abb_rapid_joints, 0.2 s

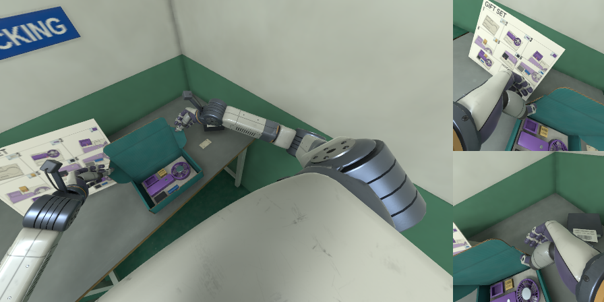R joints 26 41 -35 107 34 -51 92, 603 -149 1017, 26 74 -62, 87 -45 -18, 26, tips 15 26 125, 21 68 125, 4 67 125, -12 68 122, -27 70 109. L joints 24 44 -41 118 14 -61 117, 569 151 1017, 41 -67 -62, -75 -64 18, 26, tips 15 -26 124, 21 -67 125, 4 -67 125, -12 -68 121, -27 -70 109. Torso joints 819. Base. Camera 108 -42 1518, 45 -33 -83, -60 -80 0
T_ROB_R: MoveAbsJ [25.8,41.1,-35.2,107.3,33.6,-51.5,92.2], vmax, fine, tool0;
T_ROB_R: g_MoveTo 26.3;
T_ROB_R: Set_thumb [15.0,26.2,124.5];
T_ROB_R: Set_index [20.8,67.5,125.2];
T_ROB_R: Set_middle [3.6,67.4,125.1];
T_ROB_R: Set_ring [-12.0,67.9,121.7];
T_ROB_R: Set_little [-27.4,70.0,109.5];
T_ROB_L: MoveAbsJ [23.5,43.6,-41.0,118.0,14.5,-61.2,117.5], vmax, fine, tool0;
T_ROB_L: g_MoveTo 26.4;
T_ROB_L: Set_thumb [14.9,-25.9,124.1];
T_ROB_L: Set_index [21.2,-67.4,125.4];
T_ROB_L: Set_middle [3.8,-67.3,124.8];
T_ROB_L: Set_ring [-12.5,-68.4,121.4];
T_ROB_L: Set_little [-27.1,-69.9,108.8];
Set_torso [818.7];
Set_base [0.0,0.0,0.0];

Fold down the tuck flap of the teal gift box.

T_ROB_R: MoveAbsJ [25.6,44.9,-33.7,109.3,37.6,-51.5,91.2], vmax, fine, tool0;
T_ROB_R: g_MoveTo 26.6;
T_ROB_R: Set_thumb [14.9,26.3,124.5];
T_ROB_R: Set_middle [3.6,68.1,125.1];
T_ROB_R: Set_little [-27.7,70.7,109.4];
T_ROB_L: MoveAbsJ [22.8,47.7,-39.2,121.2,17.5,-61.4,117.8], vmax, fine, tool0;
T_ROB_L: g_MoveTo 26.8;
T_ROB_L: Set_thumb [14.8,-26.0,124.1];
T_ROB_L: Set_middle [3.8,-68.0,124.8];
T_ROB_L: Set_ring [-12.1,-68.4,121.1];
T_ROB_L: Set_little [-27.1,-69.6,108.8];
Set_base [0.0,0.1,0.0];
